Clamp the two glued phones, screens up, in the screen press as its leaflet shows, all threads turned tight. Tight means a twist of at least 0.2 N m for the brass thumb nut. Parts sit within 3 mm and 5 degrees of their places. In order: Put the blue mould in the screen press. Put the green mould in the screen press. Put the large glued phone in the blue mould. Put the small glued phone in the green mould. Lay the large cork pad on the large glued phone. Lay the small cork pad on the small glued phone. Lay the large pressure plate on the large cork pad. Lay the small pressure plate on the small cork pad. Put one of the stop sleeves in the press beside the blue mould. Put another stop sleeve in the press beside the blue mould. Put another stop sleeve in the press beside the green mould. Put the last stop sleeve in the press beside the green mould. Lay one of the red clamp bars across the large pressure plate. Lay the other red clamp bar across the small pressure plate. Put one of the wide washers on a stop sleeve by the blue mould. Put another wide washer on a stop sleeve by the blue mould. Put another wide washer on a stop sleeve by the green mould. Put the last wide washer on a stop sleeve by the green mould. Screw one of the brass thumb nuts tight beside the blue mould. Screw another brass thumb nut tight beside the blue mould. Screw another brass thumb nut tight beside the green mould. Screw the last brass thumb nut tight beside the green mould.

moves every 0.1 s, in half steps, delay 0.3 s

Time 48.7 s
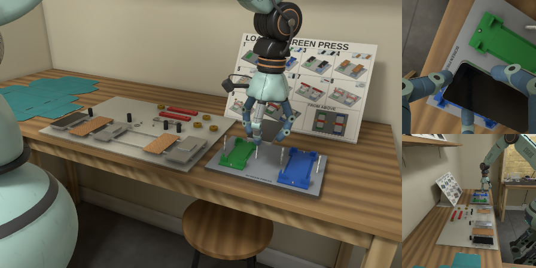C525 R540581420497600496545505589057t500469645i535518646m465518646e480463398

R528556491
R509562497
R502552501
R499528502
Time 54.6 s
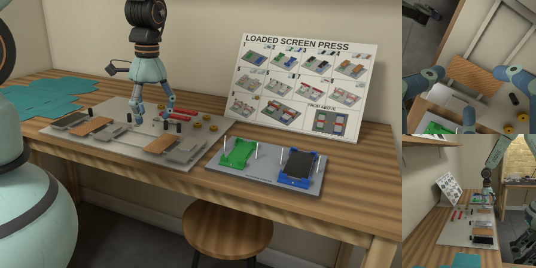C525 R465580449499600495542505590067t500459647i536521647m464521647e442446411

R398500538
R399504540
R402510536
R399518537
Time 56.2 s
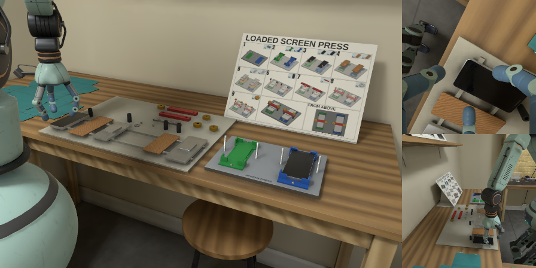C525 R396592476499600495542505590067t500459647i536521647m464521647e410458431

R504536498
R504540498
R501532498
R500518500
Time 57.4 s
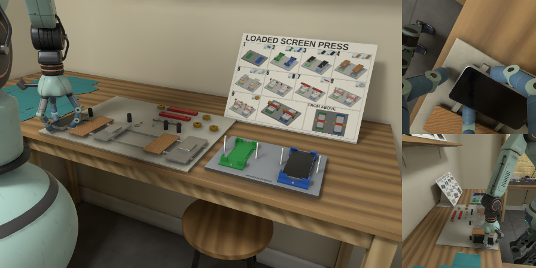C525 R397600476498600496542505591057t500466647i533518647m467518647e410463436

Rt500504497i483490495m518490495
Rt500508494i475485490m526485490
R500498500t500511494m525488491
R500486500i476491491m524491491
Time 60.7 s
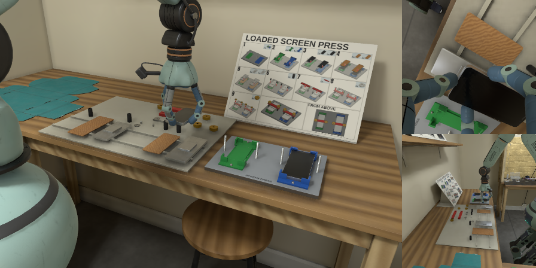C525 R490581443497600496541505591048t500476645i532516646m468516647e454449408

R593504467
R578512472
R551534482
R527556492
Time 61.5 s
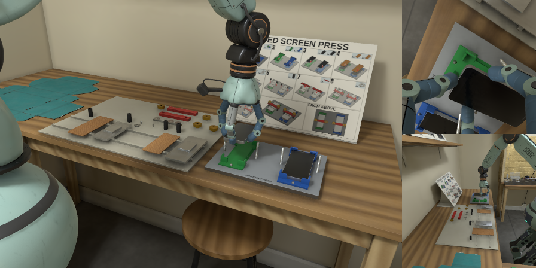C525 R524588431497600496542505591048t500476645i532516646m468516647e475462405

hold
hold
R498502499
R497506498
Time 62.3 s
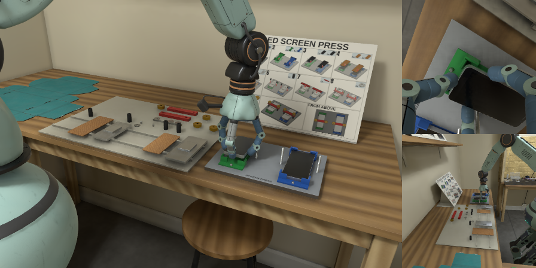C525 R524596430497600496542505591048t500476645i532516646m468516647e478466407

hold
R500502500
Rm526493490
hold
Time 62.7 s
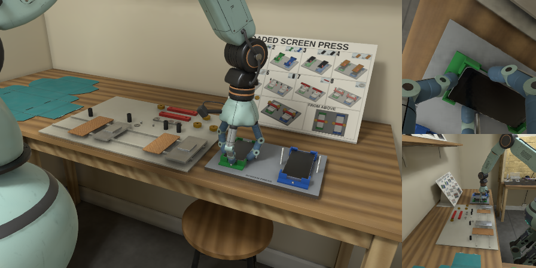C525 R524600430497600496542505591048t500477645i532516647m468516647e479468408

Rt500505498i481493494m519493494
Rt500502500i493498499m507498499
Rt500499500i501500500m499500500
Rt500497500i503502500m498502500
Rt500494500i504502500m496502500
Rt500481501i508506500m493506500
Rt500478501i506505500
Rt500476502i501502500m499503500
Rt500485501i497499500m502500500
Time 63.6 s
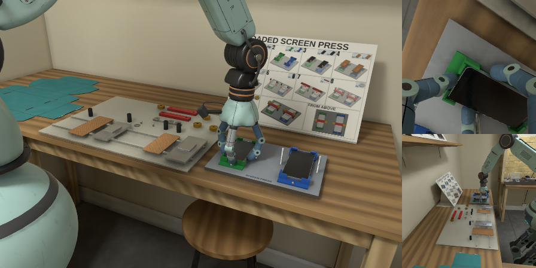C525 R524599430497600496542505591054t500475645i536518647m465518647e479468408

Rt500500501m504498500
Rt500506500
hold
hold
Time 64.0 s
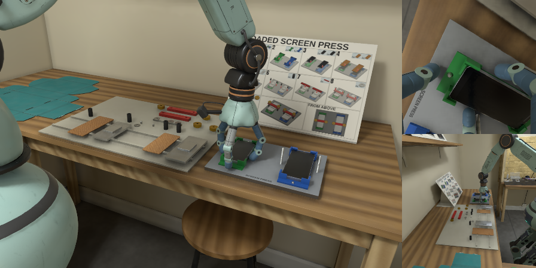C525 R524600430497600496542505591075t500452646i538521647m462522647e479468408

hold
R500496500
R500472500
R500446500t500497500i502502499m497502499
R497426501
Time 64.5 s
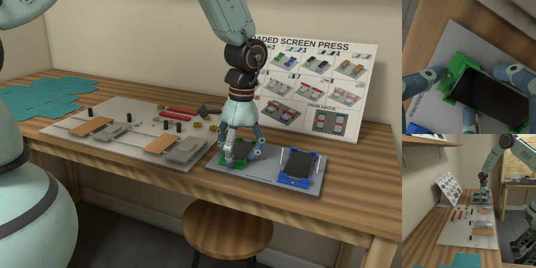C525 R524600430497600496542505591068t500458646i537520647m464521647e479468408

R491424503i502502500m497502500
R469442510
R444466517
R423484527500500500500
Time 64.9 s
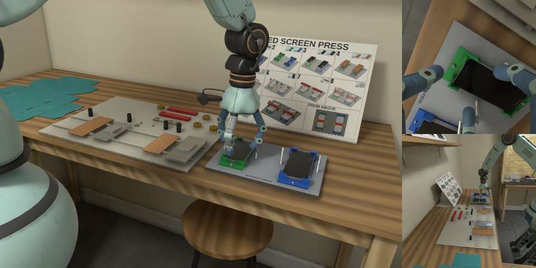C525 R524589430497600496542505591071t500456646i538521646m462522646e475462405

R407496533
R398500534
R396500535502500501500
R397500533
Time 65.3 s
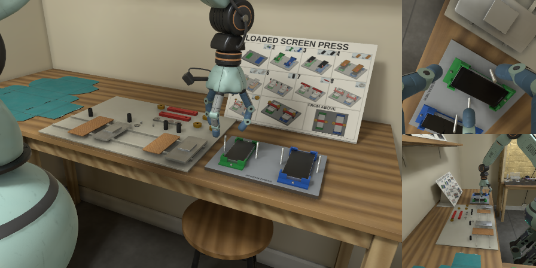C525 R513580434498600496542505591074t500455646i539522647m461523647e465454405

R398500534502500501500
R397500536
R398500534502500501500
R398500534503500499500
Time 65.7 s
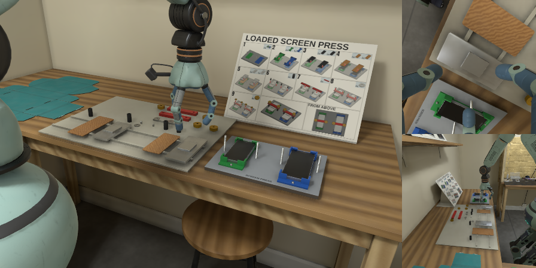C525 R491580441498600497542504591074t500455646i539522647m461523647e454449408

R396500535
R397502533
R397504533502500501500
R399510532
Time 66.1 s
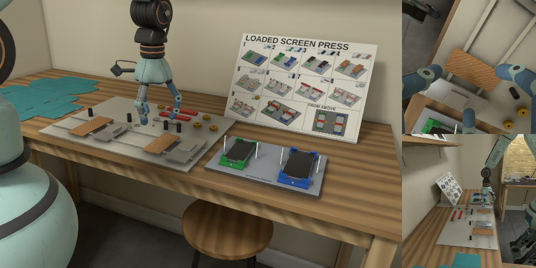C525 R469580449499600498542503591074t500455646i539522647m461523647e443446410

R398516534
R398526534502500501500
R404532533
R409534529
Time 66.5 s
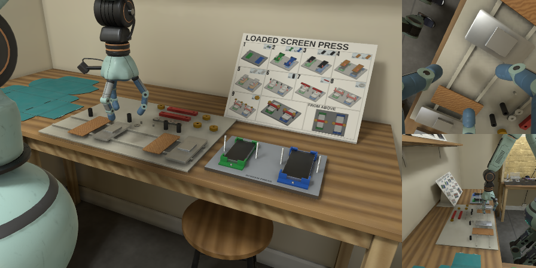C525 R447581457500600498542502591074t500455646i539522647m461523647e434445414

R420532525502500501500
R436526521
R453520516
R474510509502500501500
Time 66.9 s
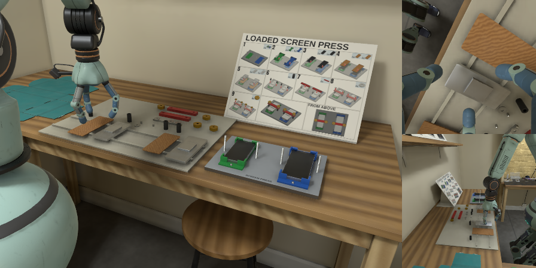C525 R426588464500600498542501591074t500455646i539522647m461523647e425450422

R491504503
hold
hold
R503520499
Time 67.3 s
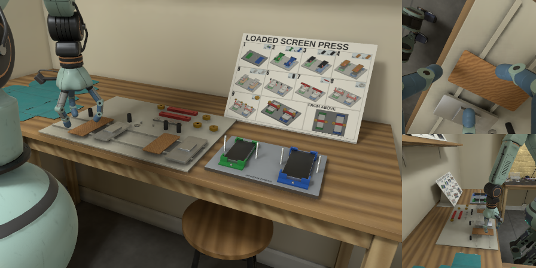C525 R415592467500600499542500591074t500455646i539522647m461523647e420453427

R503540499
R500544500
R500538500
R500522500
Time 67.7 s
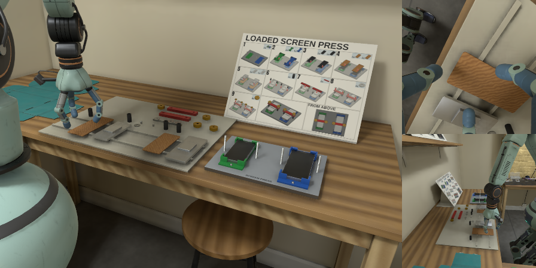C525 R415594467500600500542500591074t500455646i539522647m461523647e420454428

hold
hold
Rt500506500i495497500m505497500
Rt500512500i489494500m511494500
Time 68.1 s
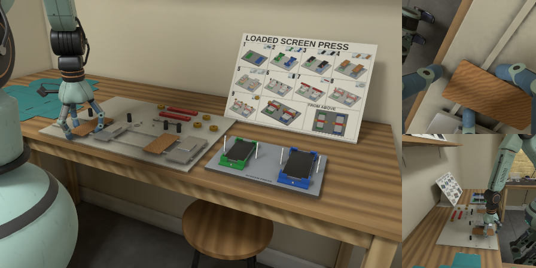C525 R415601468500600500542500591074t500455646i539522647m461522647e420459433

Rt500512500
Rt500512500i500501500m500501500
Rt500499500i496499499m504499499
R499504497t500501499i491496498m508496498
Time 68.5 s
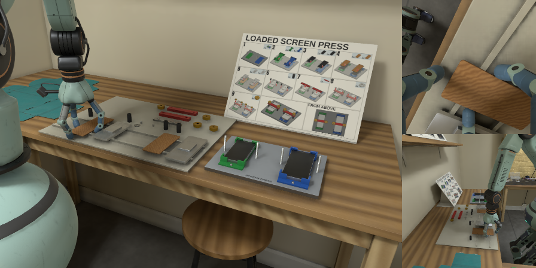C525 R415601468500600500542500591067t500460646i537521647m463521647e420459433

R499500497i490495498m510495498
R499486497m509496498
R500468500i492497498
R500454500
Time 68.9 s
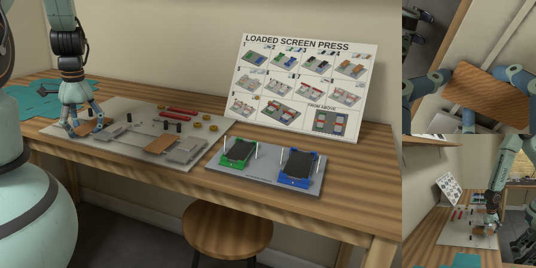C525 R415601468500600500542500591063t500466647i536520647m463520647e420459433

R500452500m508498499
R500468500
hold
Ri491498499
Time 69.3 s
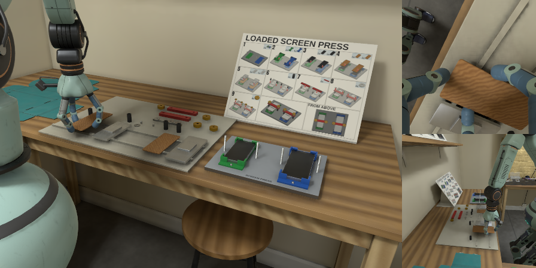C525 R415595467500600500542500591061t500465646i535518647m464519646e420455429

hold
R506498499
R530490489
R558478480
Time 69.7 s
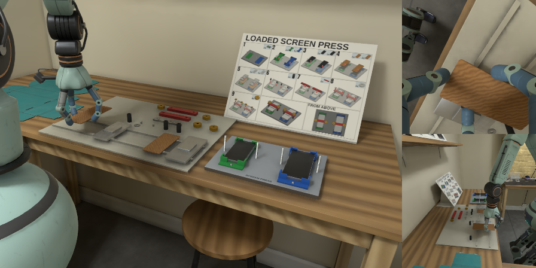C525 R415591467500600500542500591061t500465646i535518646m464519647e420453426

R583470472i491498498
R596466467
R598468464
R601474463m509498498
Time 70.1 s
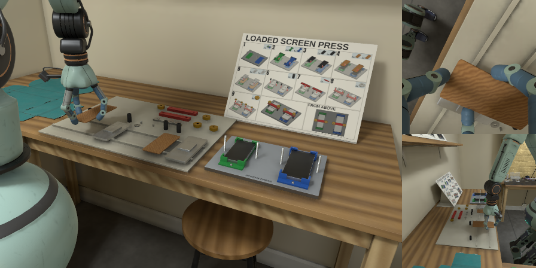C525 R422589465500600500542500591061t500465646i535518647m464519647e423450423

R604482463i492499498
R607490462
R607496462
R606500464m509499499
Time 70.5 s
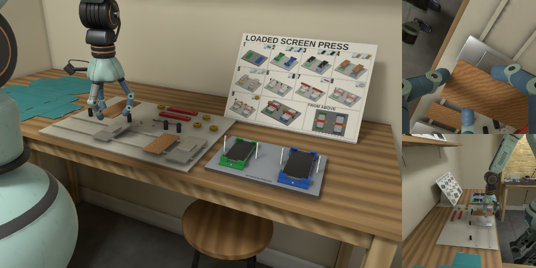C525 R443582457499600500542500591061t500465646i535518647m463519647e432445414

R607500462t500502499i491498499
R608500461497502498500
R605500461
R607502462m509497499
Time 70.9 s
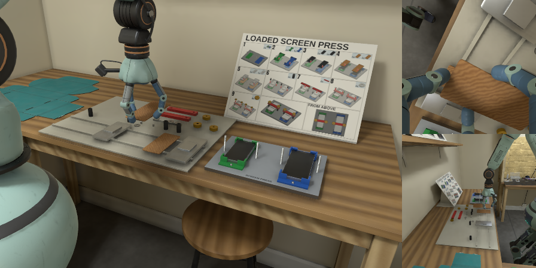C525 R465581449499600500542500591061t500465646i535519646m464519646e442445409

R607502462
R607500462
R604500463
R607500462m509498498
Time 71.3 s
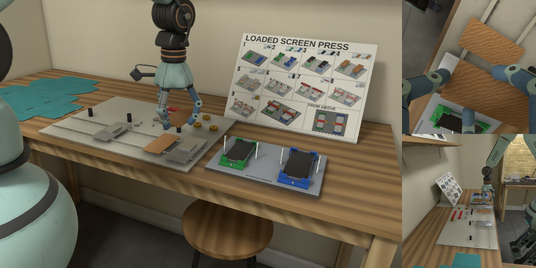C525 R488581440499600499543501590061t500466646i535519647m464520647e452447406

R606500464
R607500462
R604500463498500499500
R602500462
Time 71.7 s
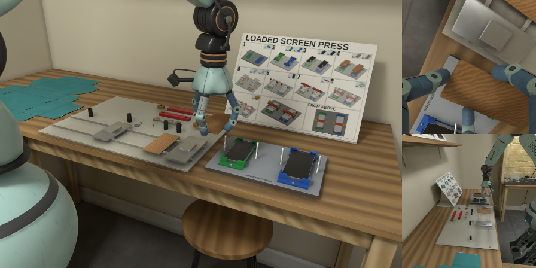C525 R511581432499600499543501590061t500466646i535519647m464520647e464452403

R602502462
R603502464
R596504467
R584510471
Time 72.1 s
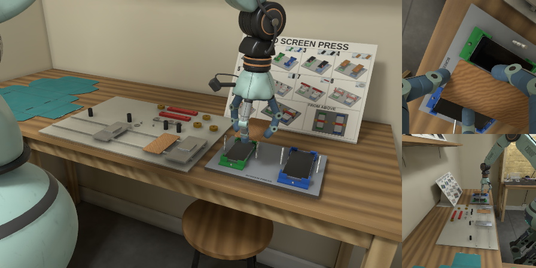C525 R534581423499600499543502590061t500466646i536519647m464520647e476459399

R558534480
R532556488
R512560496
R503550499
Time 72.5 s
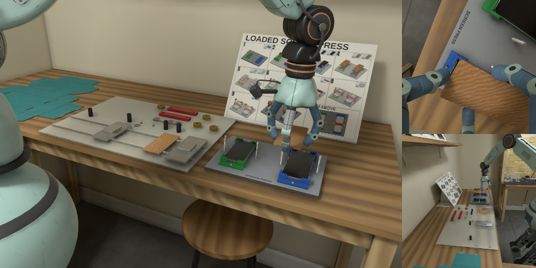C525 R554582416499600499543502590061t500466646i536519647m464520647e487470395

R497532501i490499499
hold
Ri490499498
hold
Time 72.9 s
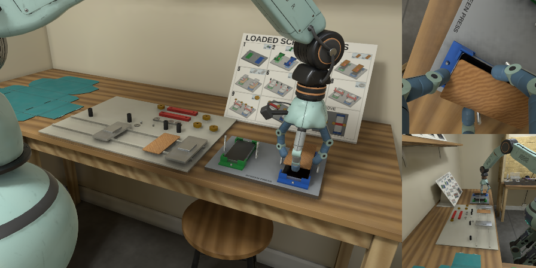C525 R559593414499600498543502590061t500466646i536519647m464520647e493478396

hold
R501504498t500501500i491498498
R501508498
R503512499
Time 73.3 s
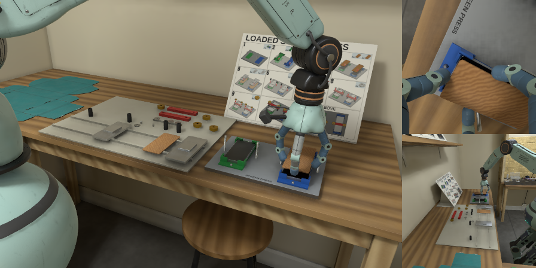C525 R558595414499600498543502590061t500466646i535520647m464520647e493479396

R502512501
R500514500
R500512500
R500508500
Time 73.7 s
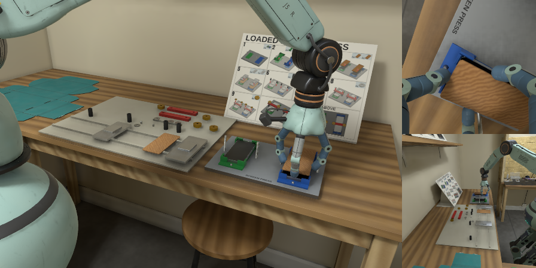C525 R559596414499600498543502590061t500466646i535520647m464520647e494480396

hold
hold
hold
Rt500501500i495499500m504499500
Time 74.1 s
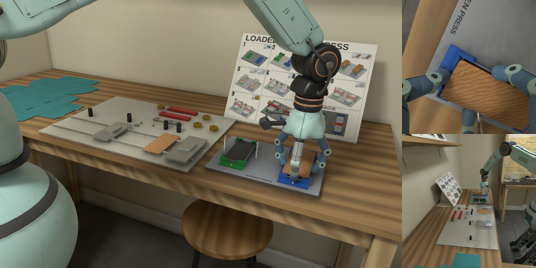C525 R559598414499600499543501590061t500466646i535519647m464520646e494481396

Rt500499500i499500500m500500501
Rt500498500i502501500m498501500
Rt500495500i504502500m497502500
Rt500492500i505503499m495503499
Rt500491501i504504500m496503500
Ri500502500m500501500
hold
R500486500
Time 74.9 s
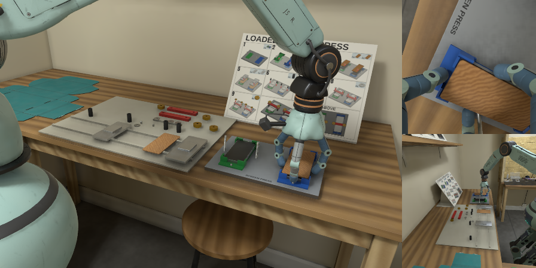C525 R559599414499600499543502590069t500461646i539521647m461521647e494482396

R500458500i499499500
R497434501t500504499i496497499m505498499
R494422501t500515497i482489496m518490496
R479432505t500506499i493496499m507496499
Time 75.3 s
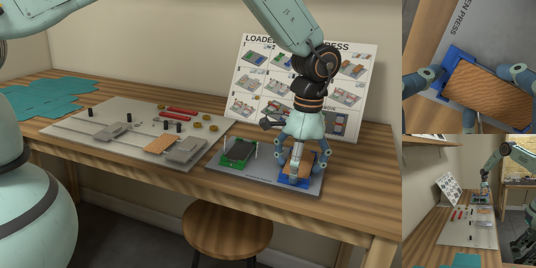C525 R559598414499600498543502590075t500455647i539523647m460522647e494481396

R455458512t500517496i479488494m521488494
R431478523t500494502i508505502m493504502
R412492529t500493502
R399498530
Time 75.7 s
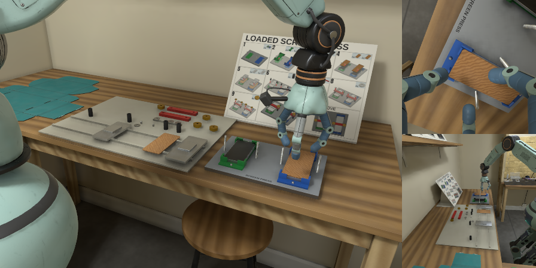C525 R557583414500600499543501590051t500465645i528516645m471516645e489471395

R396500530502500501500
R398500531i502501500
R397500533
R395500532
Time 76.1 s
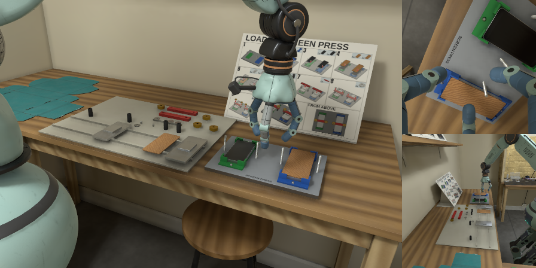C525 R539580420500600498543501590063t500460647i534520646m467519646e478460398

R399500530
R399502530
R398506531
R397514533502498501500
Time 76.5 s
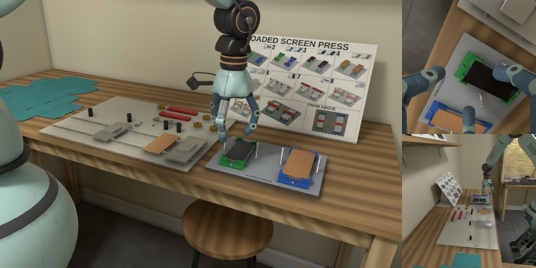C525 R516580427500600499543501590066t500459647i536521646m465520647e466452401

R399522530
R406532527
R417538525
R429538521
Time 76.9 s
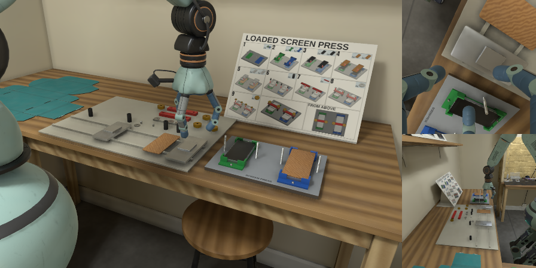C525 R494582434500600499542500591067t500459647i536521646m465520647e456448404

R447530517
R464520509
R485508504
R497502501
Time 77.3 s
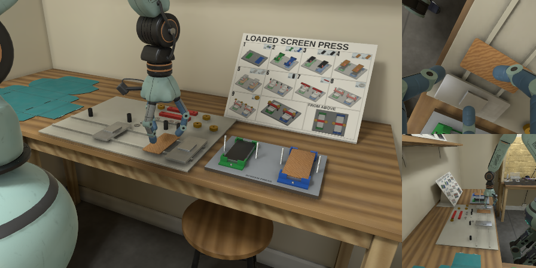C525 R476589440500600499542501591067t500459647i536521646m465520647e450449411

hold
hold
R499522502
R498542503
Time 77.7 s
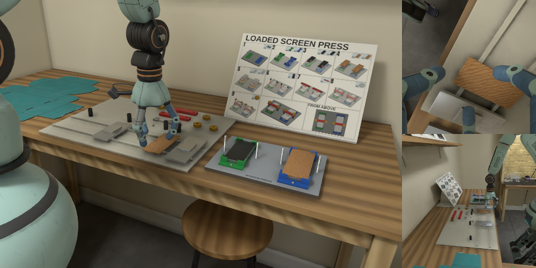C525 R471592441500600500542500591067t500459647i536521646m465520647e449450413

R501546503
R502536501
R500520500
hold
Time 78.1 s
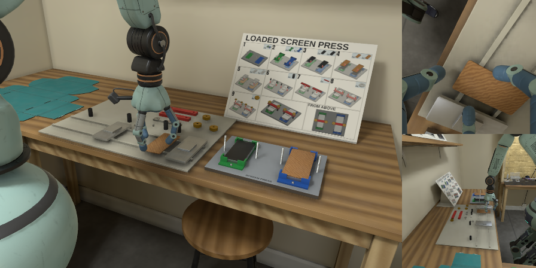C525 R471597441500600500542500591067t500459647i536521646m465520647e451453416

hold
R500502500t500506500i495497501m505497501
Rt500512499i490494500m510494500
Rt500513500
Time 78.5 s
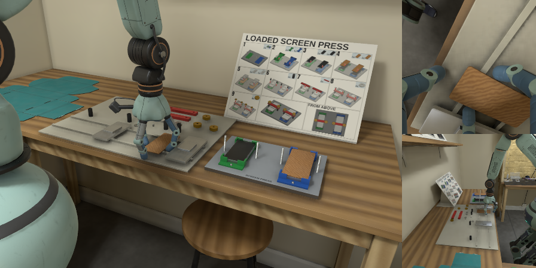C525 R471601441500600500542500591067t500459647i536521646m464520646e453457419

Rt500501500i499500500m502500500
Rt500499499i495498498m506498498
Rt500499499i493497498m508497498
hold
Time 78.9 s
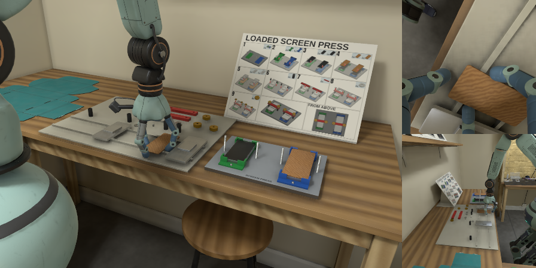C525 R471601442500600500542500591055t500469646i533518647m467518647e453457419

hold
hold
hold
hold
hold
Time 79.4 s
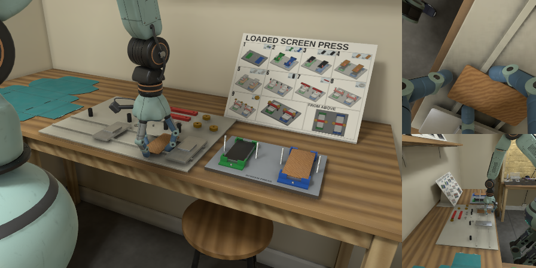C525 R471601442500600500542500591054t500469646i533517646m467517646e453457419

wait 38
R498500499
R498486499
R500468500
R500454500
R500452500
R500470500
hold
